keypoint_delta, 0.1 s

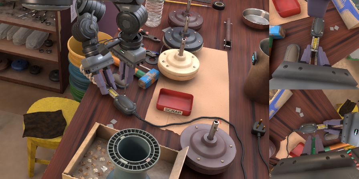R 36 671 810, 0 100 0, -69 0 73, 13. L -18 760 850, 42 77 -48, -75 0 -66, 25. Camera 782, 6 66 75, 100 -9 0

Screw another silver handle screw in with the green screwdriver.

R500500501496500516503500482 L500500500519500516482500483
